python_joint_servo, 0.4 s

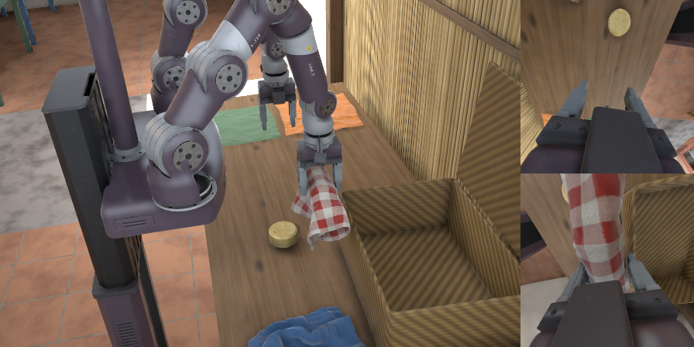R joints -23 40 -7 130 0 16 -66, 369 -59 274, 1 1 -100, 100 -3 1, 71. L joints 6 19 9 137 -1 16 -97, 321 218 311, -1 0 -100, -100 3 1, 69. Torso joints 889. Base. Camera 124 -1097 1011, 9 83 -54, 99 -15 -8
right.servo_j([-0.398, 0.705, -0.122, 2.262, 0.008, 0.286, -1.155])
right.gripper.move(0.071)
left.servo_j([0.109, 0.337, 0.148, 2.388, -0.021, 0.277, -1.687])
left.gripper.move(0.069)
torso.move(0.889)
base.move(0.000, 0.000, 0.000)

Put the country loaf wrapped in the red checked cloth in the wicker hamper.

right.servo_j([-0.399, 0.703, -0.122, 2.263, 0.007, 0.287, -1.154])
right.gripper.move(0.068)
left.servo_j([0.110, 0.336, 0.149, 2.389, -0.020, 0.275, -1.689])
base.move(0.002, -0.007, 0.000)
